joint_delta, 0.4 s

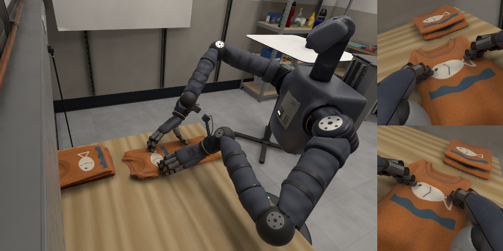R joints 102 22 -124 95 70 -17 70, 561 38 7, -14 37 -92, 88 48 6, 96, tips 16 -34 110, 21 125 111, 4 126 113, -12 127 108, -30 121 88. L joints 51 43 -66 125 22 -86 102, 519 119 7, 22 -33 -92, -90 -43 -6, 96, tips 16 34 110, 21 -125 112, 4 -126 112, -13 -126 109, -30 -121 88. Torso joints 549. Base. Camera 545 794 637, -5 -83 -55, -99 0 11

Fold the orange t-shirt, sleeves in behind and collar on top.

R498496497494506504495500t500532515i500481509m500488505r500492507l501495505 L499499500494500504498500t501468515i499519509m500510503r500506505l501505505 B500500500
